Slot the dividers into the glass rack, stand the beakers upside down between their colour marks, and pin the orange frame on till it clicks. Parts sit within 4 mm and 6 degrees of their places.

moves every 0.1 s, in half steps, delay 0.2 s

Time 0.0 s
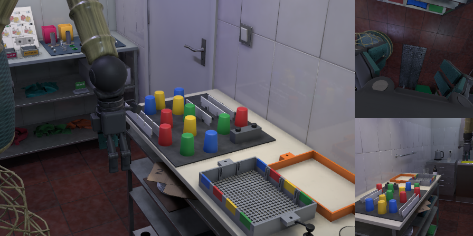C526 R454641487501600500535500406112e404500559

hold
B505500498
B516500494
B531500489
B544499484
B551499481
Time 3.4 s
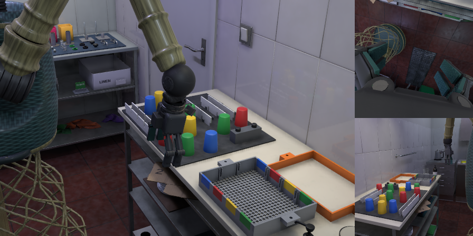C526 R486653521477597511541520411112e441502561

R495518608505482518500e510504492
R491514612505480518500e510506492
R489510613503478518500e510506492
R485506613501478516500e510506492
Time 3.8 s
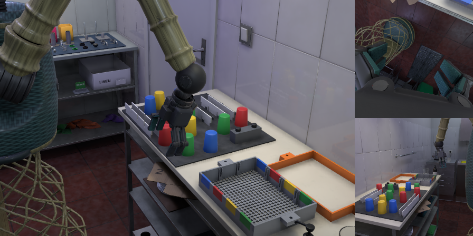C526 R485657545462592508551528419112e443504561

R483500613501478514500e510506490
R483498609499476512500e511508488
R486498601498472510500e519512481
R494498594500468508500e527518471
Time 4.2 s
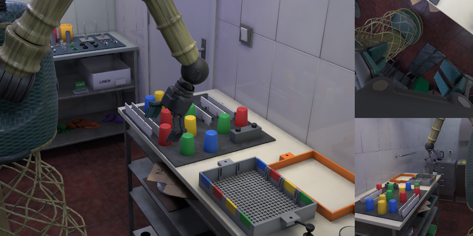C526 R481657569452588498562532429112e445505561

R500498588502468504500e531522465
R499498582502468498500e530522463
R493498576504466494500e526520461
R483500571506464490500e520518459
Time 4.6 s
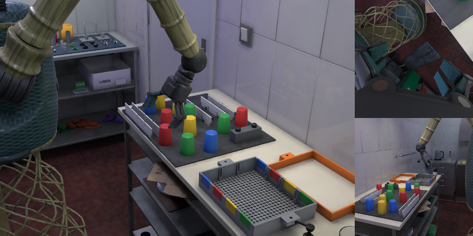C526 R481657586452587487576533444112e451509555

R475500567509464486500e514514459
R471496565513464483500e510510460
R471492565515466481500e510508462
R475488565515470481500e510510464
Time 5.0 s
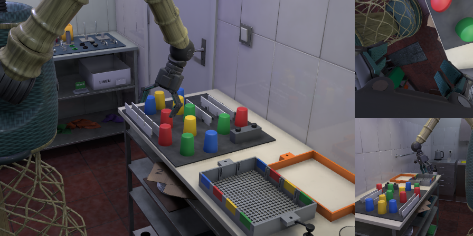C526 R476656602466592480591527470112e454512547

R477484563517474481500e509510466
R478480559517476483500e507510466
R480476555517476485500e505508470
R482478551517480485500e505508474
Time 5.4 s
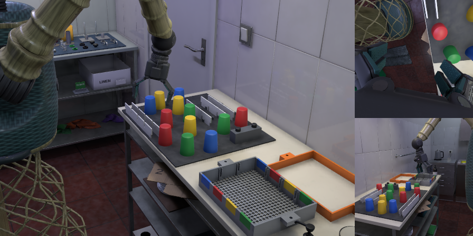C526 R471652617486598487599514496112e456514541

R484478545515484487500e505508476
R486480539514486489500e505508480
R487482531512488491500e503506482
R491484522510492494500e501504486
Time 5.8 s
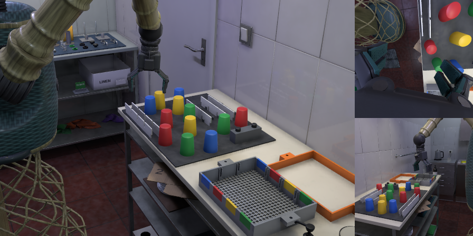C526 R467647627497600496600504509112e456515536

R493490516506494496500e502504490
R494494510e504504494
hold
R500500500502500500500
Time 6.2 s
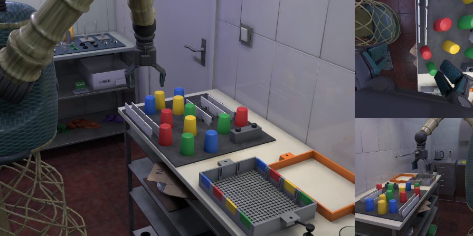C526 R466645629500600499599500513112e457516535

R500500500
hold
hold
R500500502
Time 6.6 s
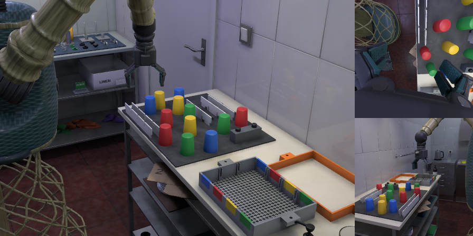C526 R466645629500600500599500513112e457516534

R499500512500496500500
R495498526500492500500
R494498548500488500500
R493500568500482498460
R492508586500476498460e525518577
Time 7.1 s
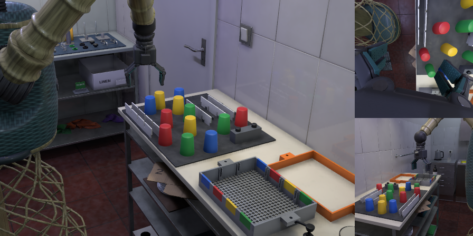C526 R466645633500600500599500517112e458517539

R490516597500472500460e534530587
R492540590500474500460e534536593
R491564578500478500460
R492584558500484500460
